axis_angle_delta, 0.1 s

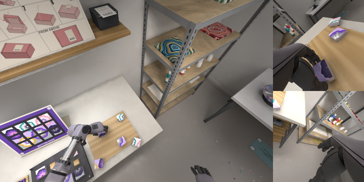R 213 -319 182, 0 -16 -99, 98 18 -3, 96, tips 15 -12 123, 26 105 124, 5 106 125, -16 106 122, -40 102 103. L 367 316 44, 0 0 -100, -61 79 0, 49, tips 15 -14 124, 23 -79 126, 5 -79 125, -11 -40 61, -27 -38 55. Base. Camera 228 14 956, 52 11 -85, 21 -98 0

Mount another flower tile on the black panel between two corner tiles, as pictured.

right position: 0.0 0.0 0.0; thumb: 0.0 0.0 0.0; ring: 0.0 0.0 0.0
left position: -1.5 0.7 2.9; rotation: -0.03 0.14 0.99 0.5; gripper: 3.5; thumb: 0.2 -1.5 -0.2; index: -0.1 0.9 -0.1; middle: 0.0 0.7 -0.1; ring: 0.0 -0.1 -0.2; little: 0.0 0.0 -0.1
base: 0.0 0.0 0.0
